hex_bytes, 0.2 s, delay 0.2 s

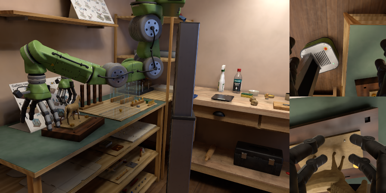R -464 387 1404, 1 100 -2, 46 2 89, 37, tips 18 -27 147, 18 26 147, -18 26 147, -18 -26 147. L -380 310 835, 0 100 0, -88 0 48, 126, tips 18 74 147, 18 -74 147, -18 -74 147, -18 74 147. Base. Camera 1356, 1 23 97, 100 -4 0

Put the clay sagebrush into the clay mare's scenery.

889A3E79480981AA43B778008008008007EC801800800800800819802800800800800800800000800800800800800800800800800800800800800800800
